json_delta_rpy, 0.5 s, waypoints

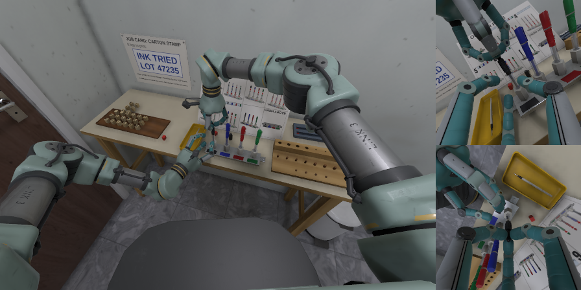R 610 -8 135, 0 0 -100, 93 -36 0, 7, tips 0 -11 132, 10 6 132, -10 6 132. L 575 22 84, 82 -57 0, -57 -82 0, 36, tips 0 26 147, 22 -13 147, -22 -13 147. Base. Camera 104 -3 594, 66 -3 -75, -5 -100 0

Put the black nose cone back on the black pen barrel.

{"right": {"position": {"x": -0.3, "y": 1.0, "z": -3.4}, "rotation": {"roll": -0.1, "pitch": 0.1, "yaw": -8.5}, "grip": 0.00, "thumb": {"thumb_x": 0.0, "thumb_y": 8.9, "thumb_z": -6.3}, "index": {"index_x": -12.2, "index_y": -6.9, "index_z": -9.1}, "middle": {"middle_x": 12.3, "middle_y": -7.6, "middle_z": -9.9}}, "left": {"position": {"x": 0.3, "y": -0.1, "z": -0.3}, "rotation": {"roll": 0.0, "pitch": 0.1, "yaw": 0.0}, "thumb": {"thumb_x": 0.0, "thumb_y": -0.7, "thumb_z": 0.0}, "index": {"index_x": -0.4, "index_y": 0.0, "index_z": 0.0}, "middle": {"middle_x": 0.4, "middle_y": 0.0, "middle_z": 0.0}}, "base": {"forward": 0.0, "left": 0.1, "turn_left": 0.0}}
